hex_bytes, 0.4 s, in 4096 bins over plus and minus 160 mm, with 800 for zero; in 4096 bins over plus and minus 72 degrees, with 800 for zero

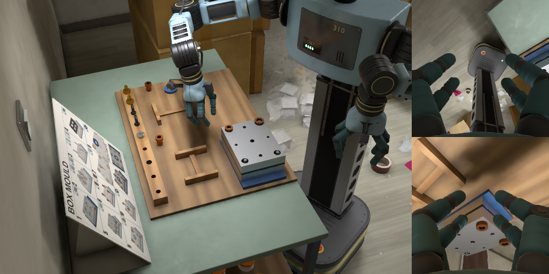R -36 913 1071, 21 98 -7, 36 -1 93, 35, tips 19 -26 132, 19 26 131, -19 26 131, -19 -26 131. L 332 791 784, 0 100 1, -94 0 33, 61, tips 19 39 131, 19 -39 131, -19 -38 131, -19 38 131. Base. Camera 1037, -2 68 73, 100 4 0

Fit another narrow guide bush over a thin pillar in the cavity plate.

C0E6758437E480175DAFF8008008008008008008008008008008008008008047FF800800800738800800800800800800800800800800800800800800800
